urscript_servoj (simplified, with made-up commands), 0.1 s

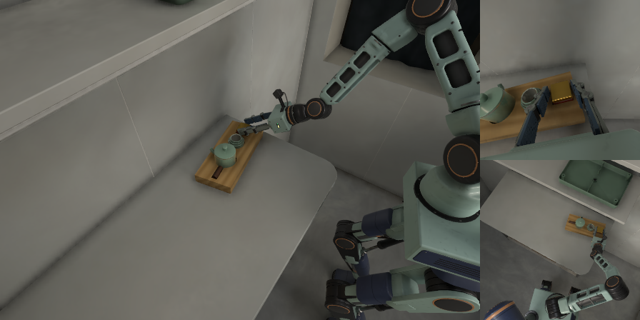R joints 61 55 41 120 -11 -33 146, 630 -187 62, 85 -3 -53, -5 -100 -2, 53. Torso joints 352. Camera 378 553 748, 24 -62 -75, -94 -35 -1
servoj([1.0668, 0.9607, 0.7118, 2.0895, -0.1888, -0.5800, 2.5430])
rq_move(157)
set_torso([0.352])

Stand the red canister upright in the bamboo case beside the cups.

servoj([1.0682, 0.9189, 0.7136, 2.1072, -0.1887, -0.5685, 2.5705])
set_torso([0.354])
